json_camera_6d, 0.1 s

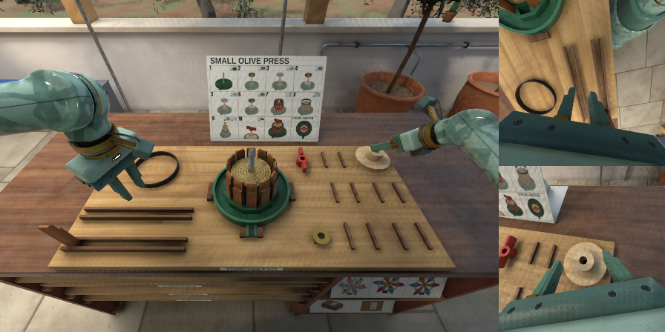R 421 -68 653, -25 7 97, 92 -29 26, 75. L -250 48 451, 1 66 75, -43 68 -60, 26. Base. Head 0 48. Camera 554, 0 -67 -74
{"right": {"position": [0.421, -0.068, 0.653], "rotation": [-0.294, -0.956, -0.006, 0.923, -0.286, 0.257], "gripper": 0.075}, "left": {"position": [-0.250, 0.048, 0.451], "rotation": [0.902, 0.319, -0.292, -0.432, 0.676, -0.597], "gripper": 0.026}, "base": [0.000, 0.000, 0.000], "head": [-0.001, 0.837]}

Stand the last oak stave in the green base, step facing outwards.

{"right": {"position": [0.422, -0.068, 0.653], "rotation": [-0.294, -0.956, -0.006, 0.923, -0.286, 0.256], "gripper": 0.075}, "left": {"position": [-0.310, 0.068, 0.442], "rotation": [0.972, 0.172, -0.159, -0.234, 0.722, -0.652], "gripper": 0.026}, "base": [0.000, 0.000, 0.000], "head": [0.000, 0.837]}
